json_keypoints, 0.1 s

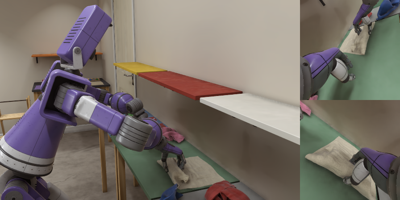R 487 -181 28, 5 1 -100, 100 1 5, 37, tips 16 18 125, 21 70 126, 4 70 125, -13 67 123. L 468 49 53, 0 0 -100, -71 71 0, 22, tips 15 -29 124, 21 -65 125, 4 -65 125, -12 -66 122. Base. Camera 17 -1287 605, 31 93 -22, 95 -32 -2
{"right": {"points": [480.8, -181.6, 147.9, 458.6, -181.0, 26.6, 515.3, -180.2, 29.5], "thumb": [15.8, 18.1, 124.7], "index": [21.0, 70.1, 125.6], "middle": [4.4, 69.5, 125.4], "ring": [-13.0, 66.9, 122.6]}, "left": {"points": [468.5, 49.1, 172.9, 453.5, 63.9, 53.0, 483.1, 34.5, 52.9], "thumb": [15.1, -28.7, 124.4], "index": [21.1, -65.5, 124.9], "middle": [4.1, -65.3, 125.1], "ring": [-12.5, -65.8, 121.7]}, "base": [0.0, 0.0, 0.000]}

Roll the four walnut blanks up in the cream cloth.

{"right": {"points": [491.7, -181.1, 149.2, 468.4, -180.3, 29.6, 510.2, -179.8, 28.8], "thumb": [15.8, 33.8, 121.7], "index": [20.3, 61.1, 123.8], "middle": [4.6, 65.0, 124.2], "ring": [-12.7, 63.9, 121.9]}, "left": {"points": [468.4, 48.8, 172.7, 453.5, 63.7, 52.8, 483.2, 34.2, 52.7], "thumb": [15.0, -28.5, 124.4], "index": [21.2, -65.5, 124.9], "middle": [4.4, -65.1, 124.7], "ring": [-12.5, -65.9, 121.8]}, "base": [-0.1, 0.0, 0.000]}
